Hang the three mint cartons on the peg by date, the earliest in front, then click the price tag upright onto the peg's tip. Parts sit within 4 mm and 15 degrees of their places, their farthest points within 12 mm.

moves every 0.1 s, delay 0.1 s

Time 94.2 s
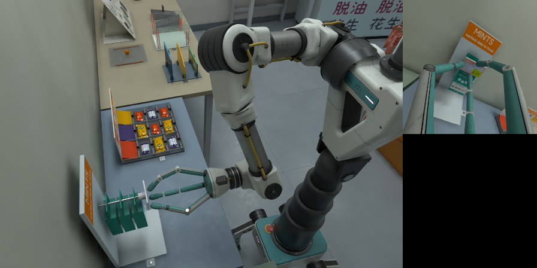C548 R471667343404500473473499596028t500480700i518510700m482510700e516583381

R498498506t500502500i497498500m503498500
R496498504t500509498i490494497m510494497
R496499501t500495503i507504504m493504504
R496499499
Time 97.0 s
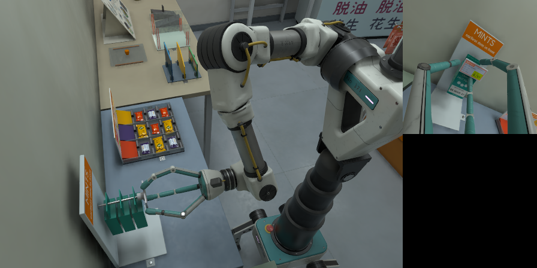C548 R467667341404499473473498596055t500466700i530517700m471517700e515582382

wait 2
Rt500505500i495497500m505497500
hold
Rt500505500
Rt500502499i497498499m504498499
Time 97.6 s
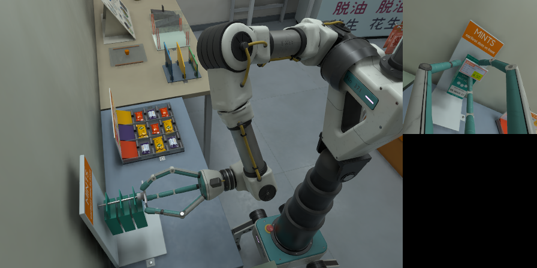C548 R467667341404499473473498596047t500470700i526515700m474515700e515582382

hold
R503499499t500501500i499499500m502499499
R503499500i498499499m503499499
R504499500t500502500i496498499m505497499
R504499500t500501499i497498499m504498499
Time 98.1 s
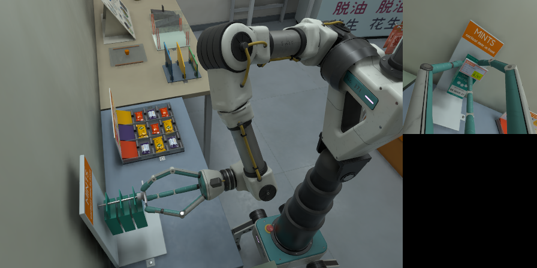C548 R467667341404499473473498596045t500472699i525514699m474515700e515582382

R505499500t500498500i500501500m501500500
R505499500t500495500i504503500m497502500
Rt500494501i505504500m495503500
hold
